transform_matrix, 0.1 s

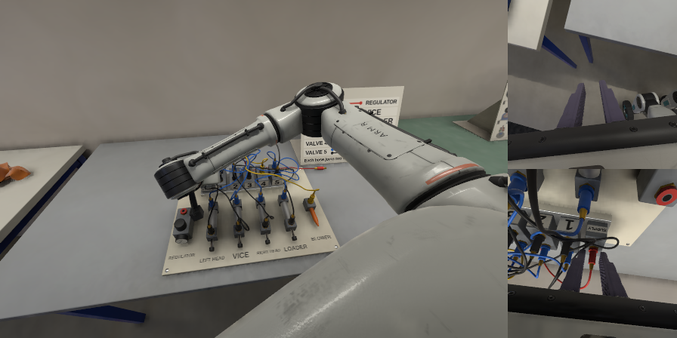R 563 -92 91, 66 -27 -70, 38 92 0, 27. L 268 460 196, 34 0 -94, 0 -100 0, 27. Base. Head -30 45. Camera 141 -41 510, 61 -35 -71, -50 -87 0
right matrix: -0.651 0.381 0.656 0.563 0.268 0.925 -0.271 -0.092 -0.710 0.000 -0.704 0.091; gripper: 0.027
left matrix: 0.939 -0.002 0.345 0.268 -0.002 -1.000 -0.001 0.460 0.345 0.001 -0.939 0.196; gripper: 0.027
base: 0.000 0.000 0.000
head: -0.523 0.785

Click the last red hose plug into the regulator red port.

right matrix: -0.662 0.381 0.645 0.551 0.260 0.924 -0.278 -0.088 -0.702 -0.016 -0.712 0.113
left matrix: 0.939 -0.002 0.345 0.268 -0.002 -1.000 -0.001 0.460 0.345 0.000 -0.939 0.195
